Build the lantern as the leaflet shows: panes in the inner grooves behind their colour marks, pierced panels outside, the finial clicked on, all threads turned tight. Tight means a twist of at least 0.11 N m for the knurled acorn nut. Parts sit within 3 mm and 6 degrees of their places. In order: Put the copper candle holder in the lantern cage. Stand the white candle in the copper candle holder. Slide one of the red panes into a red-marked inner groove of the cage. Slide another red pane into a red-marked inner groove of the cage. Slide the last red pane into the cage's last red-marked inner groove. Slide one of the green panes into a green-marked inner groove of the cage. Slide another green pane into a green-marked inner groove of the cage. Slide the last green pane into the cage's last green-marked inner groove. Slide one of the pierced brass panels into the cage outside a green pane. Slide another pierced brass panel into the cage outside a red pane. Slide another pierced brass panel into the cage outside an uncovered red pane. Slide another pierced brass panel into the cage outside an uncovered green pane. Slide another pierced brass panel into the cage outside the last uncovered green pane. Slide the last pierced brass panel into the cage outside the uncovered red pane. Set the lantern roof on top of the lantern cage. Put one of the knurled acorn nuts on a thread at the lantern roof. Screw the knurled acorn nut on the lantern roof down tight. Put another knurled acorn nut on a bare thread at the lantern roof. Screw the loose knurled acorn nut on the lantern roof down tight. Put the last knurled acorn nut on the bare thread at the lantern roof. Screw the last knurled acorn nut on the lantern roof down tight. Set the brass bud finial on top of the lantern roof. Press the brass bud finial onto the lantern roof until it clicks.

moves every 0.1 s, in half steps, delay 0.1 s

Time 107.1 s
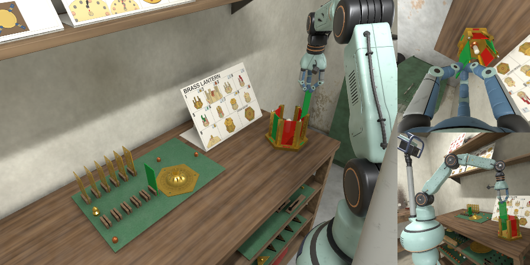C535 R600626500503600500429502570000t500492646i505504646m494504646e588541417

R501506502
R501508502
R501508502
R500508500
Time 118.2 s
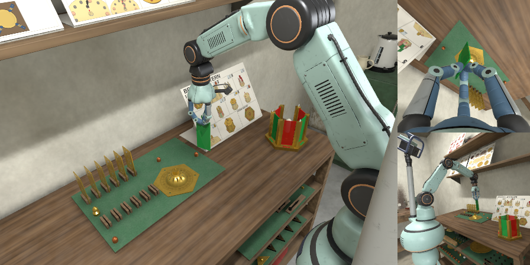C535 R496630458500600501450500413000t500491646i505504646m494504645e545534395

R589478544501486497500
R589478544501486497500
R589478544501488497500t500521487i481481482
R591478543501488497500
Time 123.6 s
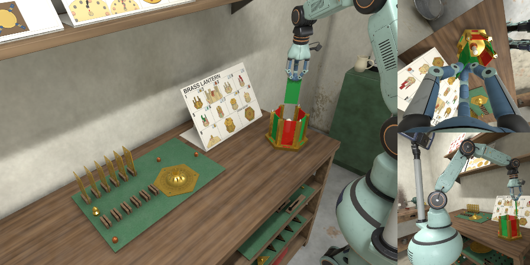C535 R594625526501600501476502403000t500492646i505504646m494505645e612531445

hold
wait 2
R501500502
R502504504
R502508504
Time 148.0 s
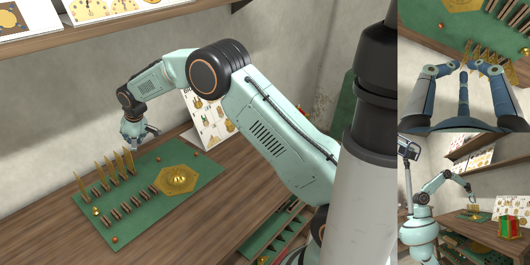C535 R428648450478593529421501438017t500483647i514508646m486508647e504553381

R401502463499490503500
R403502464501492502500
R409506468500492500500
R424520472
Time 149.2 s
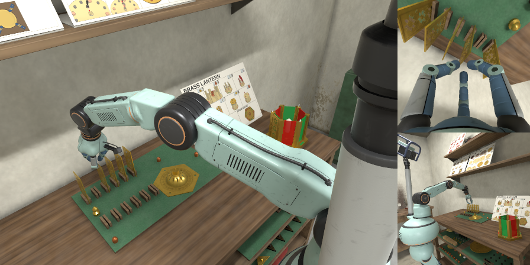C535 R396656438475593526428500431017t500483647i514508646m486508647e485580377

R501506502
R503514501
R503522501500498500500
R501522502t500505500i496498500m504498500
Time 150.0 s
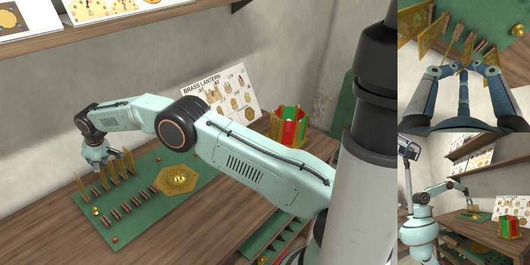C535 R397662438475593526428500430007t500488647i510506646m490506647e485582378

Rt500501500i496497500m503498500
Ri495497500m500499499
R500502500t500502499i497497499m502498499
Rt500511494i491494493m512493493
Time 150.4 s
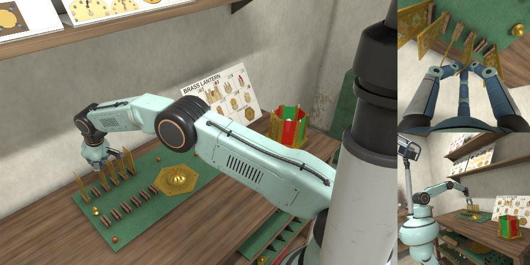C535 R397662438475593526428500430003t500489648i507505648m492505647e485582378

Rt500519490i482489486m521487486
R500498500t500524486i476485480m526484479
R500486500
R500474500t500521487i476485480
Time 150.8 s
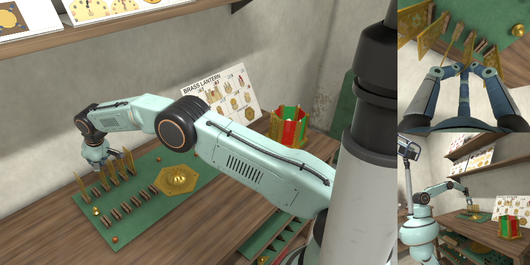C535 R397662438475593526428500430000t500492646i506505646m495505646e485582378

R500468500
R500472500m523483480
R500482500m524484479
hold
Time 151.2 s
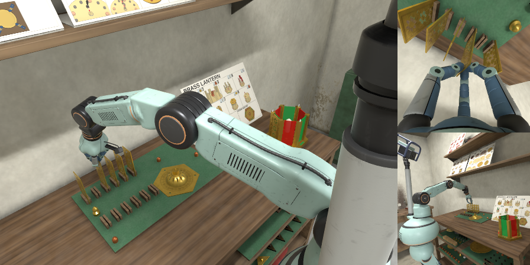C535 R397656438475593526428500430000t500492646i506505646m495505646e485579378

hold
hold
R510494493
R522484486500502500500
R542470471500504500500
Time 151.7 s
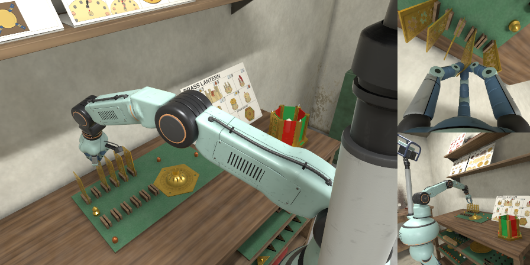C535 R398655438475593526428500430000t500492646i506505646m495505646e486577377

R561460460499506498500
R579452456499506498500
R588454461499506498500
R596456475499508498500
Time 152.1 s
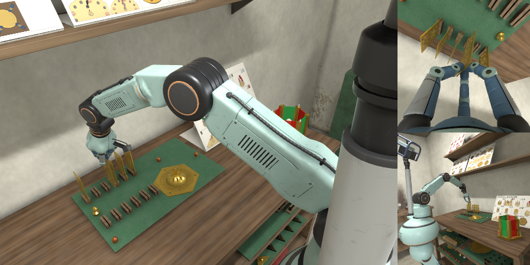C535 R412646429476593527425500434000t500492646i506505646m495505646e498550370

R602462492499508498500
R603470511498508496500
R603476527498508496500
R600484539497508499500
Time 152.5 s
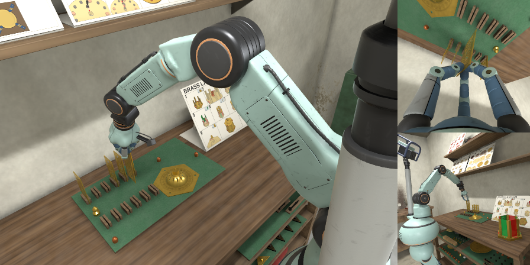C535 R432639428478593528422500438000t500492646i506505646m495505646e509538368

R599488546499506498500
R598488549499506498500
R598488549499508498500
R596490549499508498500
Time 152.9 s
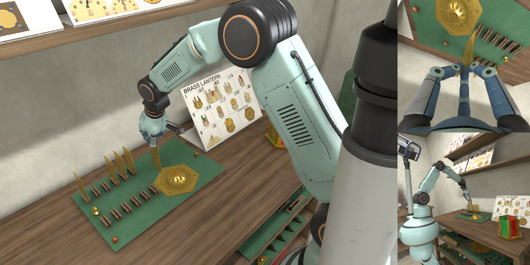C535 R454636438479593529419500442000t500492646i506505646m495505646e521531369

R596490549499508498500
R596490549501506497500
R596488549501506497500
R598488549499508498500
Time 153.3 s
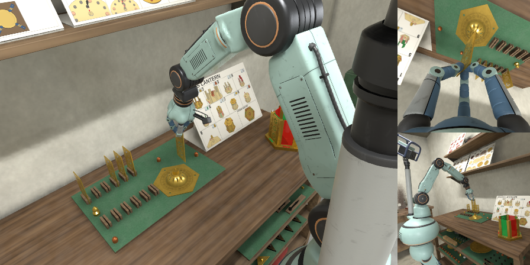C535 R478633450481594530416500446000t500492646i506505646m495505646e532527371

R597490547500508500500
R598490549502508499500
R596488549501506497500
R596488549499506498500
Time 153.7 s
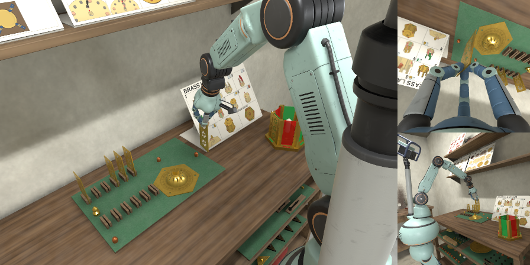C535 R497631460483594531413500451000t500492646i506505646m495505646e538526373

R596490549500508500500
R598490549502508499500
R596490549501506497500
R596490549501506497500
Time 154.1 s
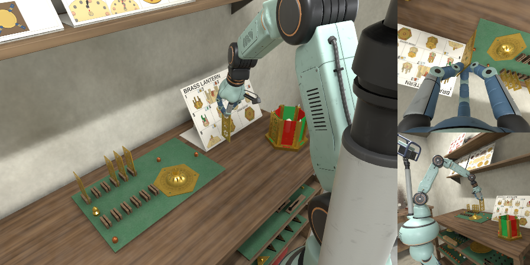C535 R518628471484594531411500455000t500492646i506505646m495505646e546527377

R598490549502508499500
R598488549500508500500
R598490549500508500500
R596490549502508499500
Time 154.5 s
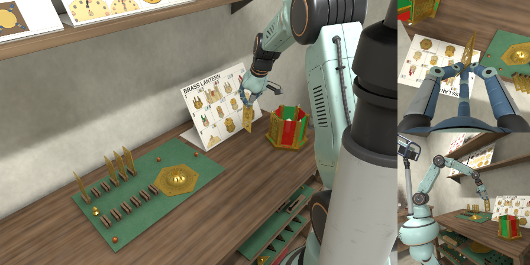C535 R540626481486594532409500459000t500492646i506505646m495505646e553529383

R596490549501506497500
R596490549501506497500
R596490549502508499500
R596488549502508499500
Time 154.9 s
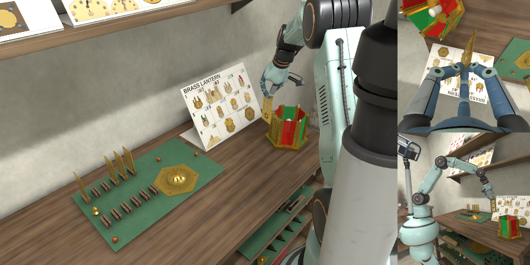C535 R561624492488594533407501464000t500492646i506505646m495505646e561535390

R596488549502508499500
R596490549502506499500
R596490549500506500500
R596490549500508500500
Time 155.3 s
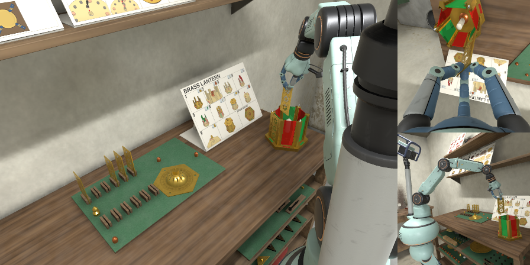C535 R585621505490593534405501469000t500492646i506505646m495505646e574547401

R591494547503508501500
R573508538
R551524528502504499500
R527530517
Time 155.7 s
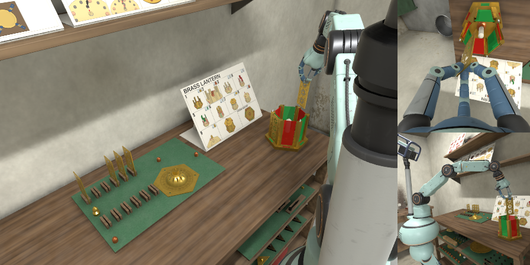C535 R602621513491593535404500473000t500492646i506505646m495505646e582558408

R510528507
R503516501
R500506500502500499500
hold
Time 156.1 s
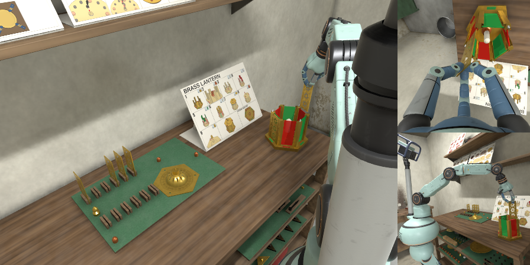C535 R605626515492593535403501474000t500492646i506505646m495505646e584564410

hold
hold
hold
R502500499
R504504498
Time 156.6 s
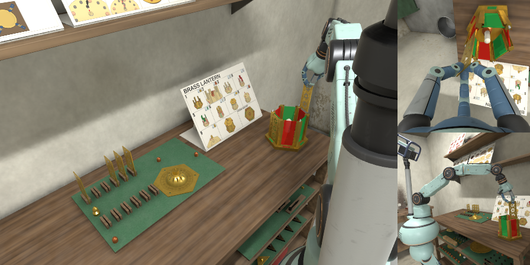C535 R605627515492593536403501474000t500492646i506505646m495505646e584563410

R504508500
R502510499
R500510500
R498510501
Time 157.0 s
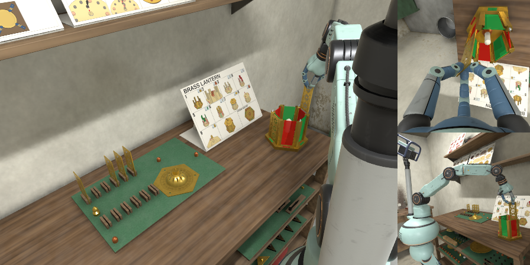C535 R606628515492593536403501474000t500492646i506505646m495505646e584563410

R500508500
hold
R500500500
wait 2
R500510500
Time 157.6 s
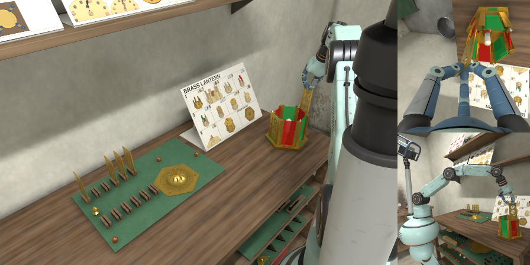C535 R606630515492593536403501474000t500492646i506505646m495505646e584564410

R500524500
R500542500
R497554499
R497558499
